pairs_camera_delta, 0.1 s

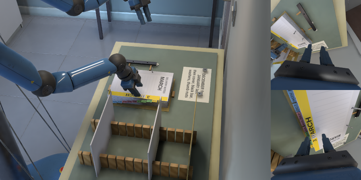R 12 -2 1641, 38 49 78, 18 -87 46, 42. L 53 -347 1800, 34 88 32, 78 -46 43, 30. Base. Camera 1214, -6 -73 -68

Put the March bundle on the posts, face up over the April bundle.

R: position x=-5 y=+1 z=-29 rotation rx=-5.9 ry=-0.6 rz=+0.8 grip=+7 | L: position x=+0 y=+0 z=+0 | base forward=+0 left=+0 turn_left=+0.0
